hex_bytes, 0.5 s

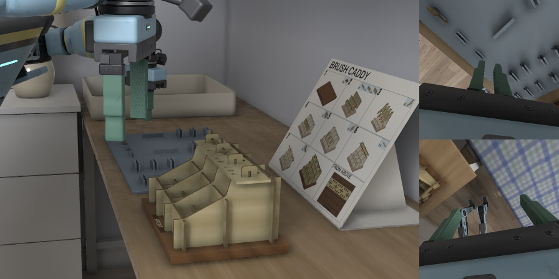R -93 158 733, 0 100 1, -10 1 -99, 110. L -159 327 1559, -1 100 1, 77 1 -63, 18. Base. Camera 1200, 0 24 97, 100 -2 0

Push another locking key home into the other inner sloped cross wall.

8008008008008008000009645138BE80B7F335DD6A800800800
